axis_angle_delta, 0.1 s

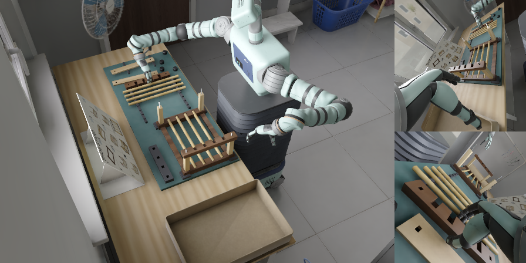R 507 -337 37, 0 10 -100, 0 100 10, 42, tips 13 12 104, 18 67 105, 3 66 105. L 299 463 281, 0 0 -100, -76 64 0, 81, tips 13 10 103, 18 -89 104, 3 -90 105. Base. Camera 962 1222 1489, -28 -58 -76, -90 43 1

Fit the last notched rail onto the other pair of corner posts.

right position: 0.0 0.0 0.0; gripper: 2.0; thumb: 0.0 1.4 0.0; index: 0.0 -0.9 0.0; middle: 0.0 -0.9 0.0
left position: 0.0 0.0 0.0
base: 0.0 0.0 0.0
